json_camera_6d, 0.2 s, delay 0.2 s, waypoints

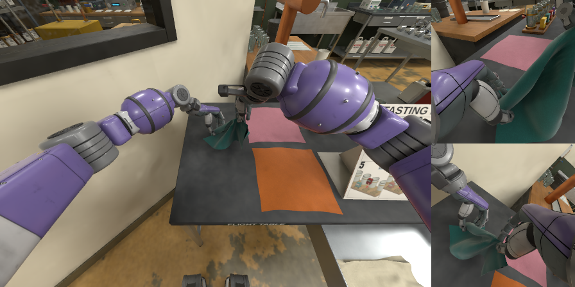R 81 -82 477, 0 65 76, 0 -76 65, 0, tips 17 43 123, 21 59 124, 4 50 125, -13 52 121. L 11 -60 625, 32 80 51, -66 58 -48, 32, tips 15 -21 124, 21 -69 125, 4 -68 125, -13 -69 121. Base. Head 0 50. Camera 1330, 0 -64 -77
{"right": {"position": [0.081, -0.082, 0.477], "rotation": [-1.000, 0.004, -0.002, -0.004, -0.763, 0.646], "gripper": 0.000, "thumb": [0.017, 0.043, 0.123], "index": [0.021, 0.059, 0.124], "middle": [0.004, 0.050, 0.125], "ring": [-0.013, 0.052, 0.121]}, "left": {"position": [0.011, -0.060, 0.625], "rotation": [0.675, 0.186, -0.714, -0.664, 0.576, -0.478], "gripper": 0.032, "thumb": [0.015, -0.021, 0.124], "index": [0.021, -0.069, 0.125], "middle": [0.004, -0.068, 0.125], "ring": [-0.013, -0.069, 0.121]}, "base": [0.000, 0.000, 0.000], "head": [-0.001, 0.871]}

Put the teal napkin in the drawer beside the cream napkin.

{"right": {"position": [0.081, -0.083, 0.477], "rotation": [-1.000, 0.004, -0.002, -0.004, -0.763, 0.646], "gripper": 0.001, "thumb": [0.016, 0.047, 0.121], "index": [0.021, 0.060, 0.124], "middle": [0.004, 0.047, 0.124], "ring": [-0.013, 0.052, 0.121]}, "left": {"position": [0.011, -0.060, 0.625], "rotation": [0.687, 0.184, -0.703, -0.655, 0.575, -0.490], "gripper": 0.018, "thumb": [0.015, -0.029, 0.125], "index": [0.021, -0.062, 0.125], "middle": [0.004, -0.060, 0.125], "ring": [-0.013, -0.061, 0.121]}, "base": [-0.001, 0.000, 0.000], "head": [-0.002, 0.871]}
